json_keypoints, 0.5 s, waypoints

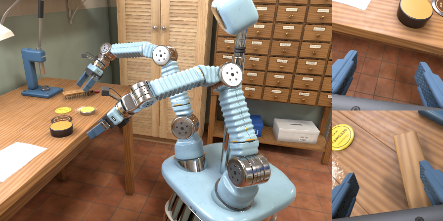R 428 -608 66, 68 4 -73, 6 -100 0, 90. L 504 -114 68, 58 -51 -64, -66 -75 0, 86. Camera 745 769 522, -47 -79 -40, -86 50 2
{"right": {"points": [346.1, -612.5, 153.8, 424.7, -553.0, 65.9, 430.9, -663.2, 66.2]}, "left": {"points": [435.0, -53.3, 144.2, 469.1, -154.0, 67.4, 539.3, -74.7, 67.7]}}

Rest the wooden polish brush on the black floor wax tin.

{"right": {"points": [366.2, -658.1, 147.8, 444.7, -594.5, 62.8, 456.3, -704.3, 63.1]}, "left": {"points": [435.1, -53.5, 144.2, 469.2, -154.1, 67.4, 539.5, -74.8, 67.7]}}
